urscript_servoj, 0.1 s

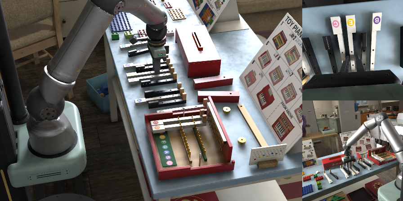R joints -6 32 34 106 -22 49 51, 456 269 21, 0 1 -100, -1 100 1, 18. Torso joints 355. Base. Camera 122 -1170 1059, 17 76 -63, 98 -22 -1
servoj([-0.1061, 0.5516, 0.5980, 1.8525, -0.3901, 0.8563, 0.8866])
rq_move(213)
set_torso([0.355])
set_base([0.000, 0.000, 0.0000])

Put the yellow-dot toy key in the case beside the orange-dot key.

servoj([-0.1080, 0.5536, 0.5955, 1.8550, -0.3926, 0.8507, 0.8886])
